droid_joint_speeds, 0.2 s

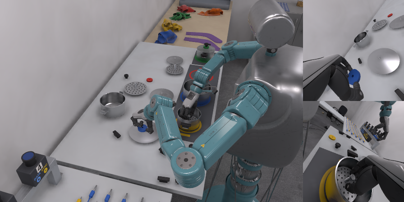R joints 67 35 -93 116 55 -44 12, 350 -2 901, -2 6 -100, 26 96 5, 26, tips 15 26 124, 21 67 126, 4 67 125. L joints 40 71 -40 128 49 -71 47, 440 302 1008, 0 0 -100, -100 9 0, 22, tips 16 -21 106, 17 -72 107, 6 -44 67. Torso joints 361. Base. Camera -31 1001 1796, 42 -68 -60, -86 -52 0

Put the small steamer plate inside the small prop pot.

[0.15, 0.04, 0.10, 0.18, 0.14, -0.16, 0.07, 0.73, 0.000, 0.000, 0.000, 0.000, 0.000, 0.000, 0.000, 0.000, 0.000, 0.02, -0.12, -0.04, -0.04, -0.09, -0.06, 0.01, 0.81, 0.000, 0.000, 0.000, 0.000, 0.000, 0.000, 0.000, 0.000, 0.000, 0.000, 0.000, 0.000, 0.00]
